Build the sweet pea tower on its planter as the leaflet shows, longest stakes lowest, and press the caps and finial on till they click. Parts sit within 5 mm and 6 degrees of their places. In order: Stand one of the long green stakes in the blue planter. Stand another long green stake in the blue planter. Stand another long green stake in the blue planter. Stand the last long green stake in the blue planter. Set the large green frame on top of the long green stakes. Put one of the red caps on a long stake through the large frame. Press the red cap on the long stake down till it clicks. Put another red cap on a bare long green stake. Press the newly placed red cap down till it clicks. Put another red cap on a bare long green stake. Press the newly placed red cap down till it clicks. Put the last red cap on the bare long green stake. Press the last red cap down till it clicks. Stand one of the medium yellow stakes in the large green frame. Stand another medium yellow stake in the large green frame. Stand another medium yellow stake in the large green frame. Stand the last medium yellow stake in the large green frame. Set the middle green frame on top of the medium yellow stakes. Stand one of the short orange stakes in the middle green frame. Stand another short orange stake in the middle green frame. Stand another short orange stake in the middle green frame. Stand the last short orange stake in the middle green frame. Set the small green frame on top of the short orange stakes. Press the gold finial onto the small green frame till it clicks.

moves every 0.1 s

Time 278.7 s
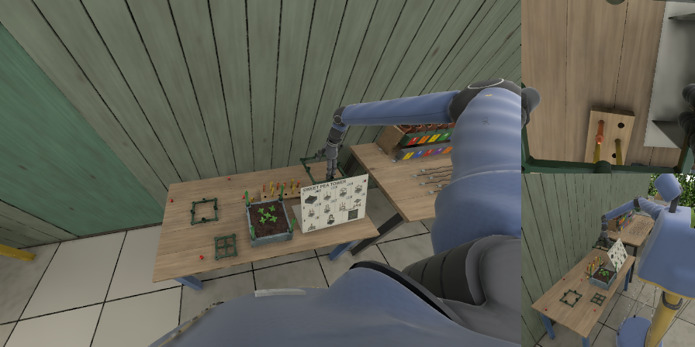C550 R602697437501600502523502403144t500419678i515585679m485586678e647552354

R478453482t500484494e507477495
R476456481499501500500i500517493
R473462478t500483494i500518492
R468475474
R463487469
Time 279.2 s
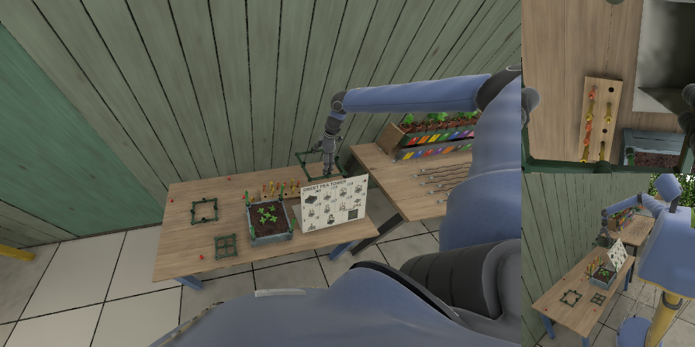C550 R587677426501600502522502402144t500419678i515584679m485586678e651542351

R461496467m500508497e493499506
R459499466499501500500i500519492
R458500465
R458501465t500482493
R458501466i500520492e486503512
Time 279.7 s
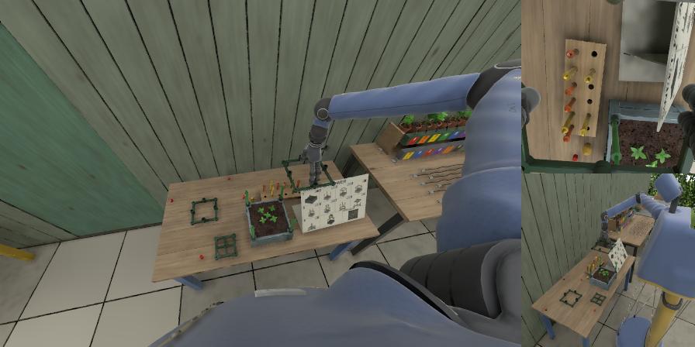C550 R565676407501600501521501402144t500419678i515584679m485586678e647543355

R459501465i500520491e482503514
R458501465e480505515
R458501465499501500500i500521491m500507497e478505516
R459501465i500521491e477506516
R459501465t500481493e477505516
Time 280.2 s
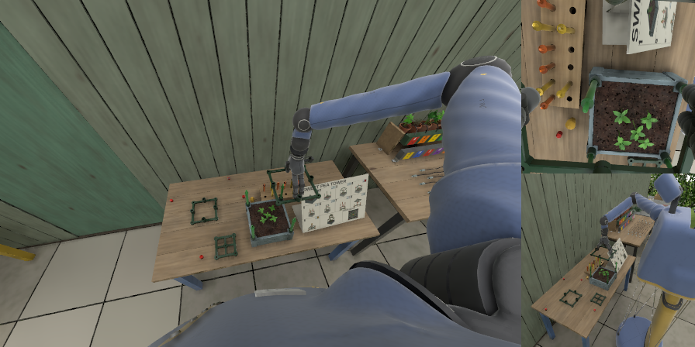C550 R542678388502600501520500402144t500419678i515584679m485586678e634544364

R459501466e473506517
R459501465t500481492i500522490e469506518
R461501466500501500500e469508517
R461500469t500481492
R469503474i500523490
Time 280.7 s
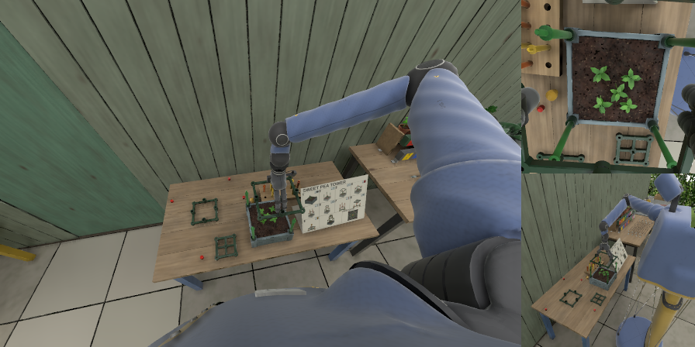C550 R521681370502600501519501402144t500419678i515584679m485586678e616549375

R478503481
R487506488i500524489m500508497e489505505
R494508494
R498504497
R499500498i500525489
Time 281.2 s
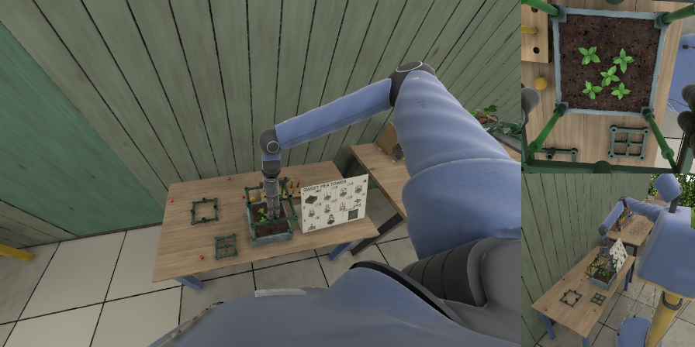C550 R514684365502600501519500402144t500419678i515584679m485586678e609551378

Rt500481493
Ri500525488
hold
R499499500i500526488
R498500500i500526488
R498501500501500500500
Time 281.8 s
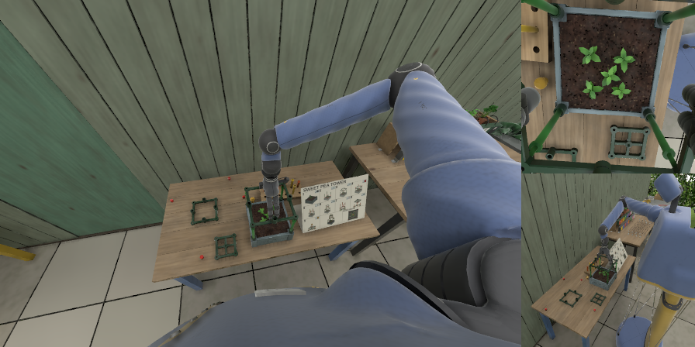C550 R514684365501600501519500402144t500419678i515585679m485586678e608551378

R498501500i500526488
R499502499
R499503498i500527487
R499504498m500507498
R500504499
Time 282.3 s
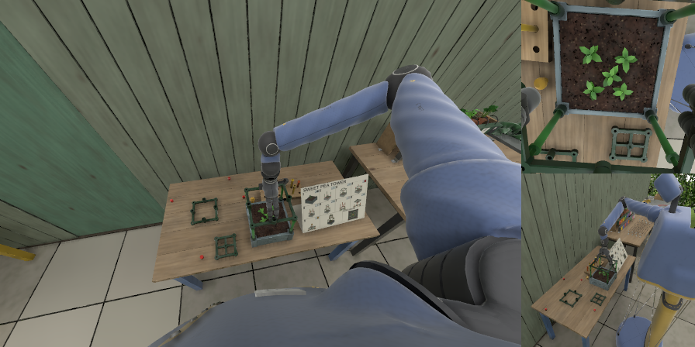C550 R514687365501600501519501402144t500419678i515585678m485587678e608553378

R500503499t500480492
R499503499i500527487
R499503499m500506498
R499503499
R499503499i500528487
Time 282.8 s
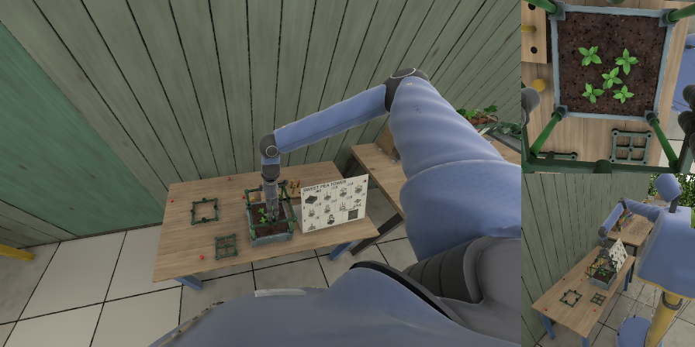C550 R514689365501600501519501402144t500420678i515585678m485586678e607555378

R499503498t500479492m500506497
R499503498i500528486
R499503498m500505497
hold
R500500498500499500500
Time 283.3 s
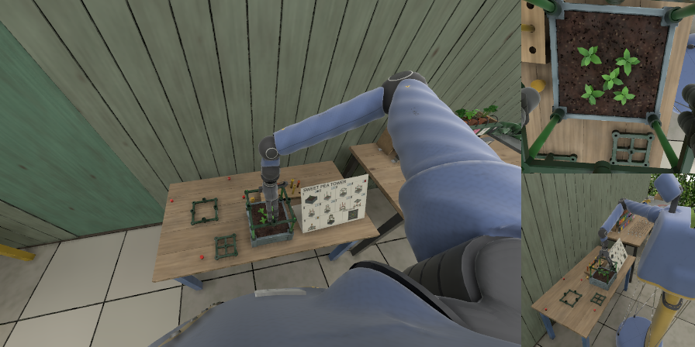C550 R514692365501600502519502402144t500419678i515584679m485586678e607557378

hold
Ri500530485m500506498
Rt500489496i500494500m500492501
Rt500507500i500489501m500487502
Rt500508501m500489502
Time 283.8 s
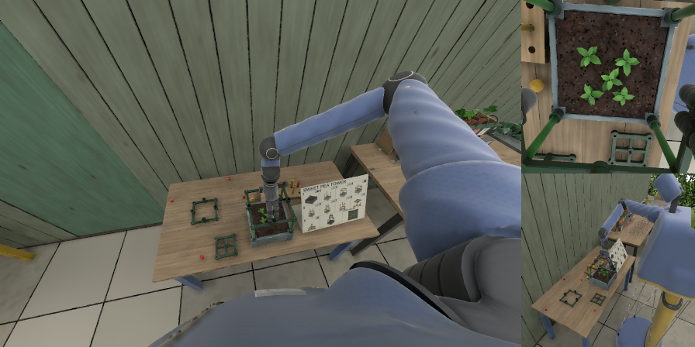C550 R514692365501600502520501402141t500416677i515579679m485580678e607557378

R499499499t500510502m500493501
hold
hold
hold
hold
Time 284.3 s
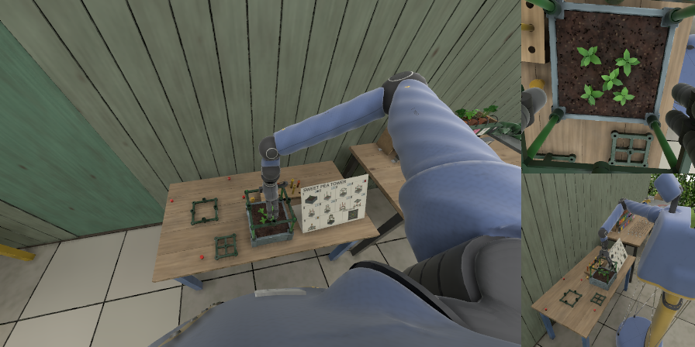C550 R514692365501600502520501402126t500425678i515574680m485573679e607557378

hold
hold
hold
R499493499t500501498i500496499m500495499
R499486499t500505498i500492499m500492499
R499478498t500506499i500492499m500492499
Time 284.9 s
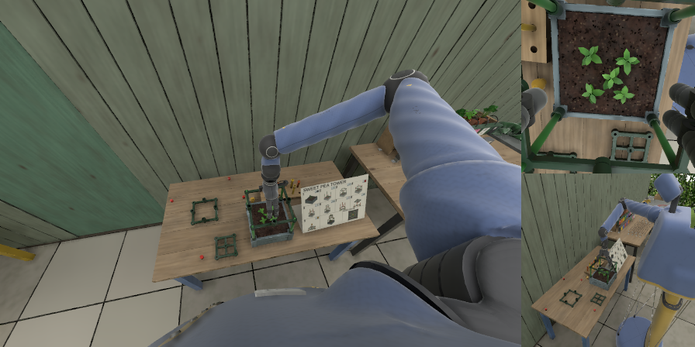C550 R514689365501600502520501402119t500427677i515569679m485568679e608555378

R499472498t500509499i500491499m500490499e507482499
R499475499t500508500i500490500m500489500
R499484499t500507500i500489500m500488500
R499492500t500507500i500488500m500488500
Rt500507500i500489500m500488500
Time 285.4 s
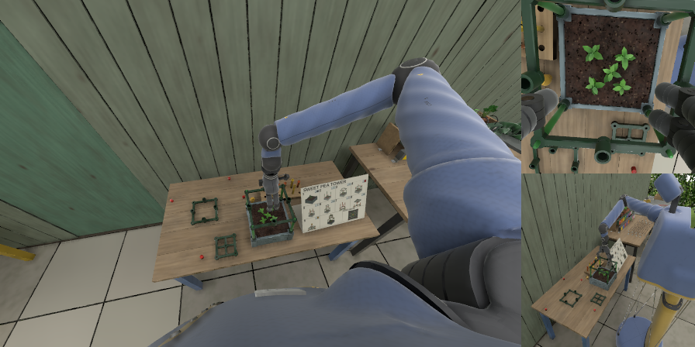C550 R514679366501600502520501402092t500439677i515554678m485552678e609548378

Rt500508500i500488500m500488500
Rt500508500i500488500m500488500
Rt500508500i500488500m500488500
Rt500511500i500488500m500488500
Rt500512500i500487500m500488500
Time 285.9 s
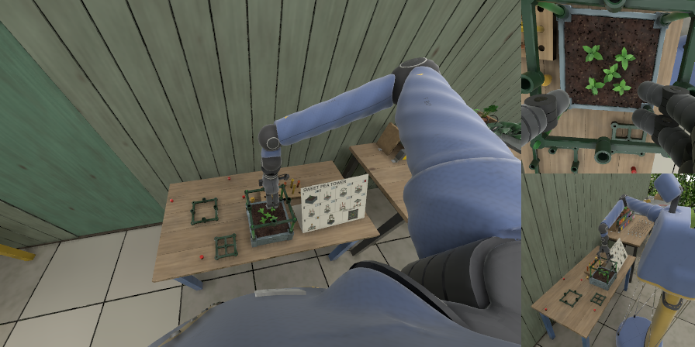C550 R514679365501600502520501402062t500451677i515537678m485535678e609548378

Rt500512500i500488500m500494500
Rt500512500i500494500m500495500
Rt500512500i500495500m500496500
Rt500505500i500498500m500499500 B500503501
Rt500509498i500491498m500491498 B502512505
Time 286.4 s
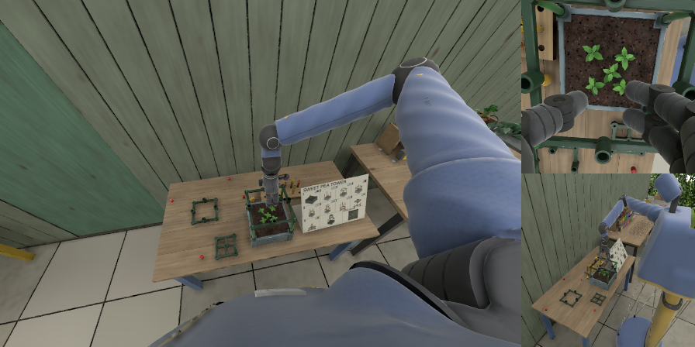C550 R514679365501600502520501402036t500468677i515526678m485526678e608548378

R498498498t500504500i500499500m500499500 B503523509
Rt500509498i500494498m500494498 B504534513
Rt500517494i500489496m500489496 B506544518
Rt500500501i500503501m500502501 B507552521
Ri500506502 B507558523
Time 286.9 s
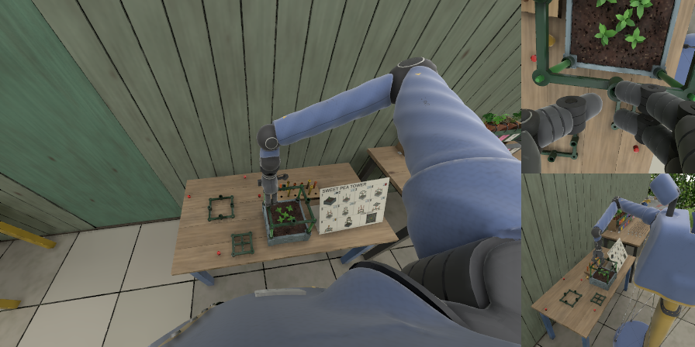C550 R512679365501600502520501402011t500483673i515516676m485517675e607548378

B507561525
B508562526
Rt500499500 B508562525
B507559524
B507554522
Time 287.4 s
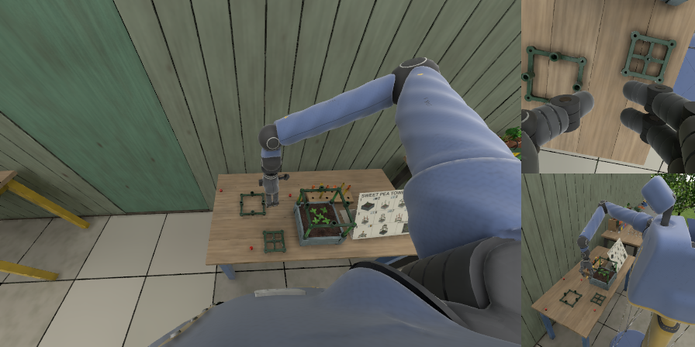C550 R514679365501600501520501402027t500474677i515524678m485524678e610548377

B506547519
B505538515
B503527512
B502515507
hold
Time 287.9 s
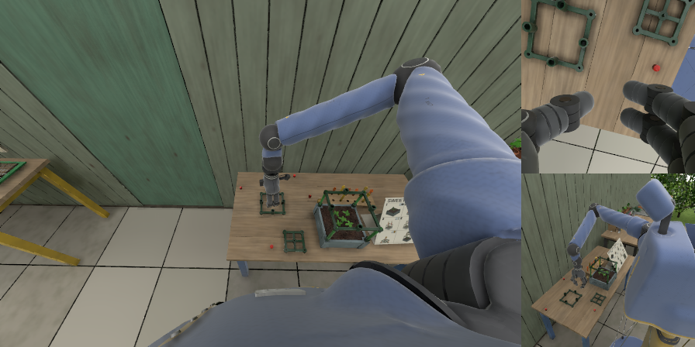C550 R516679365502600502520501402027t500474677i515524678m485524678e612548377

hold
hold
hold
hold
hold
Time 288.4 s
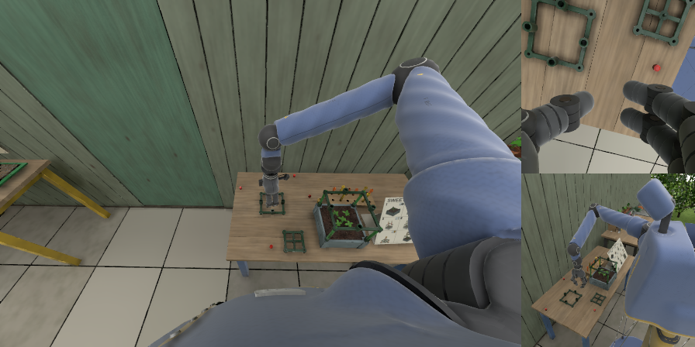C550 R513679365501600502520501402027t500474677i515524678m485524678e608548378

hold
hold
R501504496
R500511492
R500522486500501500500
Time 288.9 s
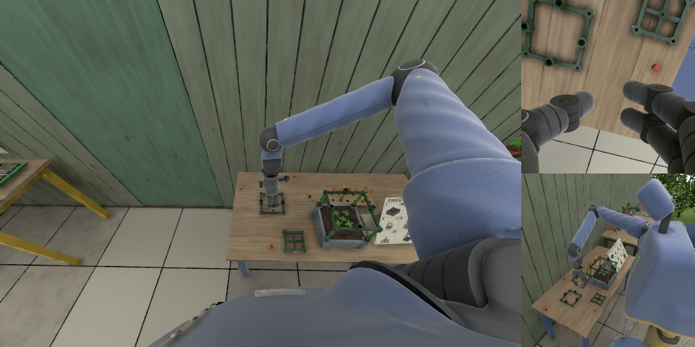C550 R514682364501600501520501402027t500474677i515524678m485524678e609550378

R501531480500502500500
R501537476500503500500e497530499
R502541475e498530499
R503542474500502501500
R503542474500503501500
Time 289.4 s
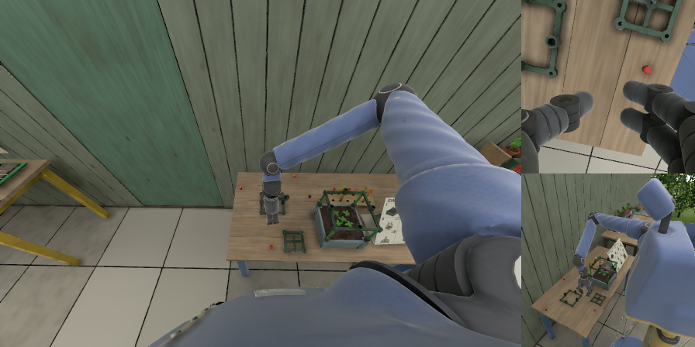C550 R515703352501600501516501401027t500474677i515524678m485524678e606567378

R503542473
R503542473500502500500e498535494
R502542474500503500500e498533494
R502541475e500534491
R503539477500502501500e502532489
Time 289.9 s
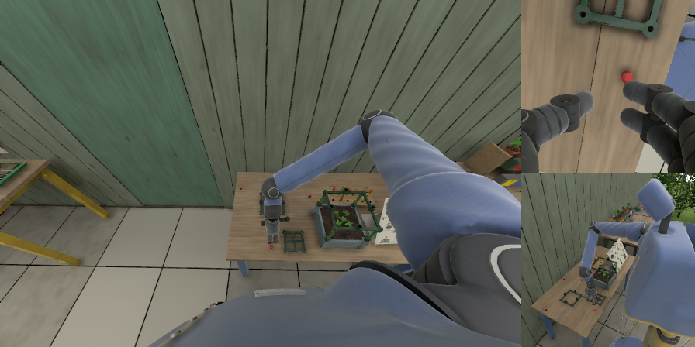C550 R517727338501600500511500401027t500474677i515524678m485524678e603587375

R502535481e502527490
R501525488
R500515495
R500507498
R499501499
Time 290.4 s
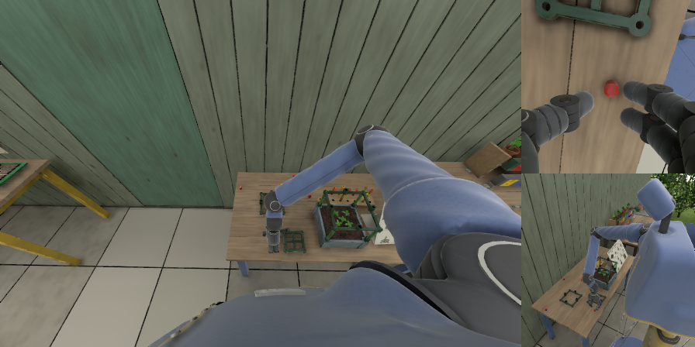C550 R518740332501600500510500400027t500474677i515524678m485524678e602597371

hold
R499498499
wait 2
R499503499500501500500
R499508499
R499515498501500499500
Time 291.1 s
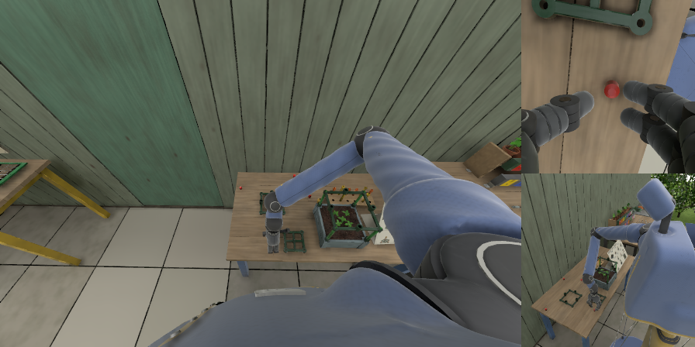C550 R518742333500600500509500400027t500474677i515524678m485524678e602598371

R500520498501500499500
R500518499
R500511499
R500504499
hold
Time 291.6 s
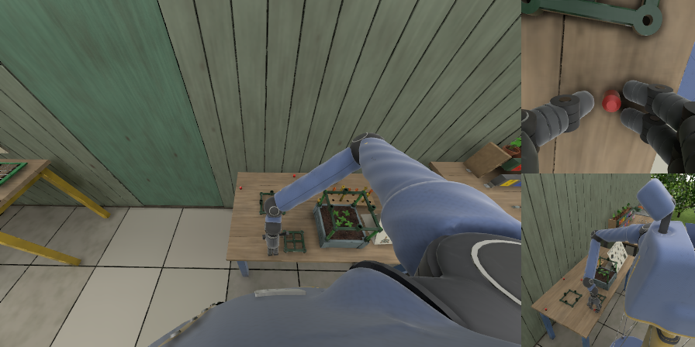C550 R518750332501600501509500400027t500474677i515524678m485524678e601603369

hold
R499499499
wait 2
Rt500505500i500495500m500495500
hold
Rt500505500i500495500m500494500
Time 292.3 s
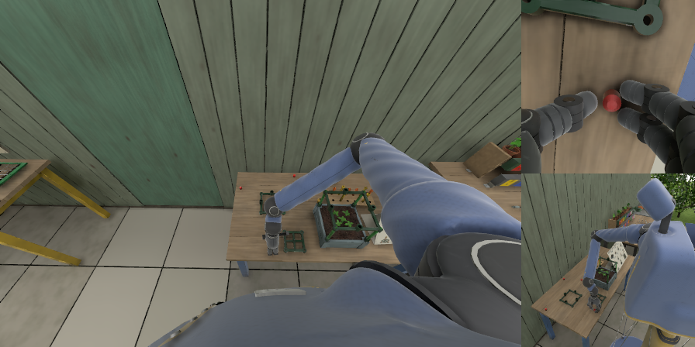C550 R518750332501600501509501400019t500478677i515520678m485520678e601603369

Rt500505500i500495500m500494500
Rt500505500i500495500m500494500
Rt500505500i500495500m500494500
Rt500505500i500494500m500494500
Rt500500499i500499500m500494500
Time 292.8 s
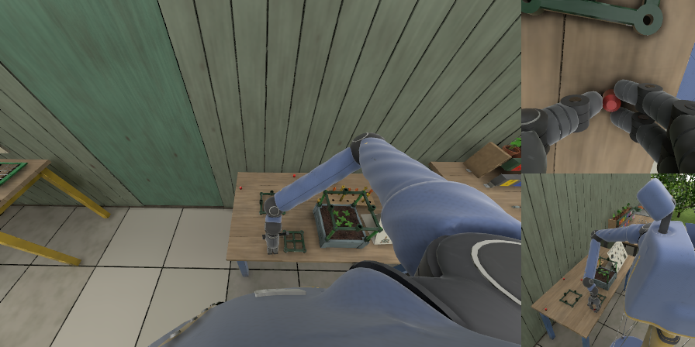C550 R518750332501600501509501400008t500484677i515515679m485513679e601603369

Rt500503499i500497499m500498499
Rt500506498i500496498m500497498
Rm500498498
Rt500504498i500497498
hold
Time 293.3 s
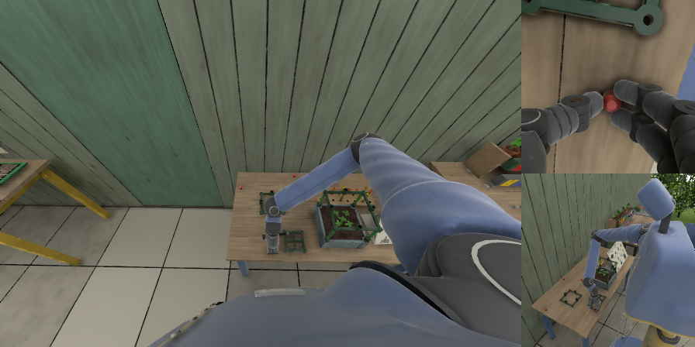C550 R518750332501600501509501400007t500484677i515515678m485513678e601603369

hold
hold
R500492499t500504499e503494502
R503483500e506487504
R511472504e517478503
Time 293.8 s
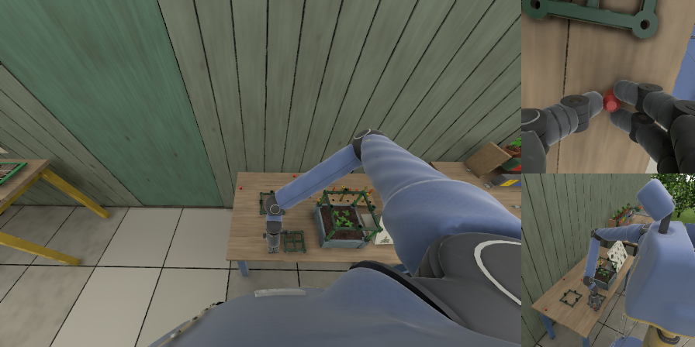C550 R519745333501600501509501400007t500484677i515515678m485513678e602600370

R520464508e529471500
R528461512t500505498i500496499m500497499e538465497
R534461514
R535461514m500496498
R535461514
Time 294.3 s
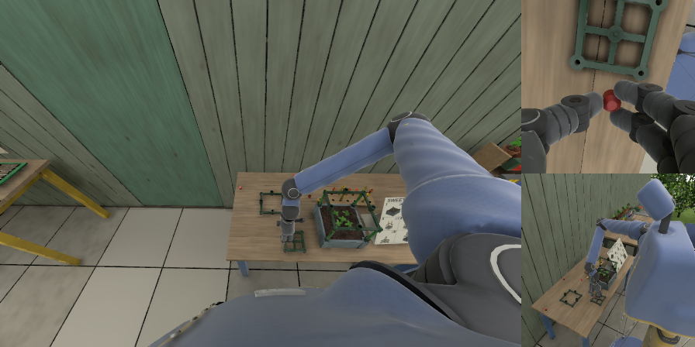C550 R536724340501600501509501400007t500484676i515515678m485513678e622582367

R535461514e546464482
R535461514e545464479
R535461514e543465476
R535461515e543466473
R535461515
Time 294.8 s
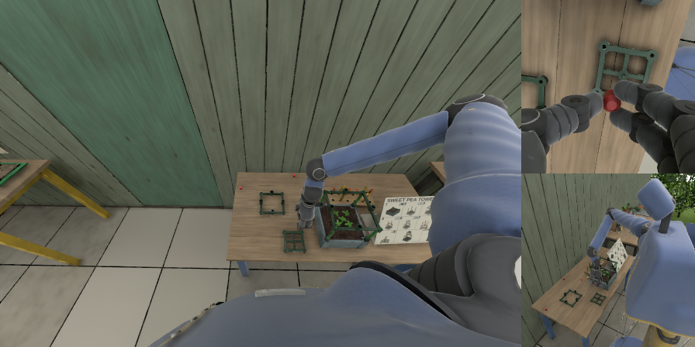C550 R556703349500600501509501400007t500484676i515515678m485513678e646562355

R536461514
R536462515
R537465516
R540468516e535482459
R542471517e533486458
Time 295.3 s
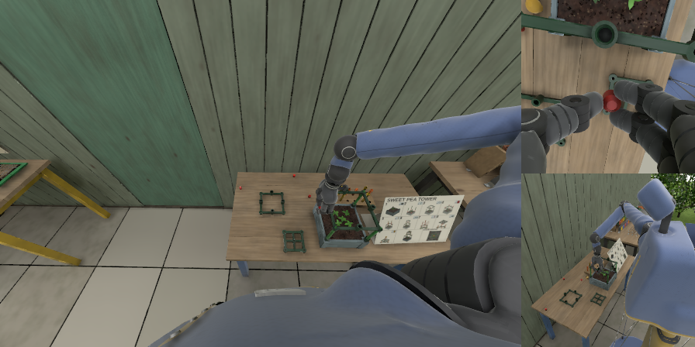C550 R578683358500600501509501400007t500484676i515515678m485513678e668550334

R544476519e530492458
R547482519e527496458
R548487520
R548492520500500499500
R549497520
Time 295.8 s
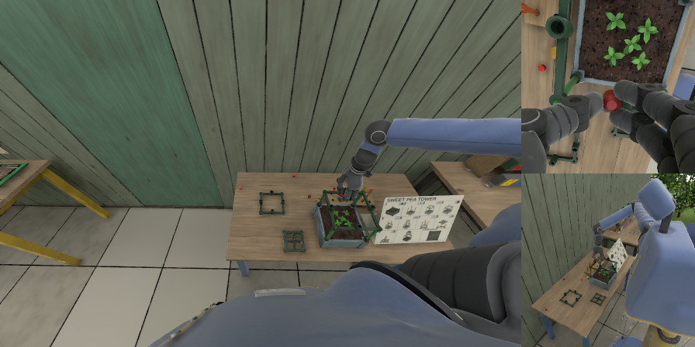C550 R604676370500600500509500400007t500484676i515515678m485513678e682548311

R549501520
R549504520
R549505520
R547505519
R546505519
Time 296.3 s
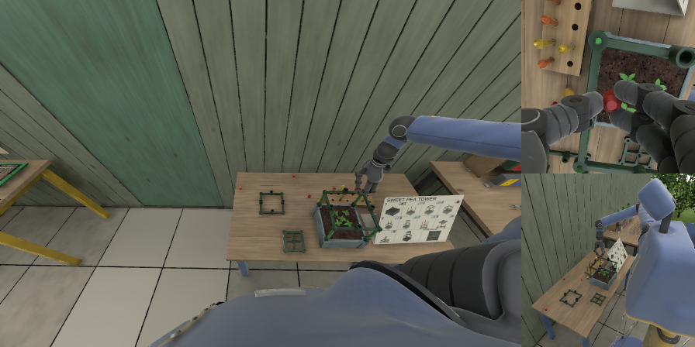C550 R629679380500600500509500400007t500484676i515515678m485513678e687551300

R537505515
R527506510
R516508506
R507509503e498499506
R502505500500500500500e499499505
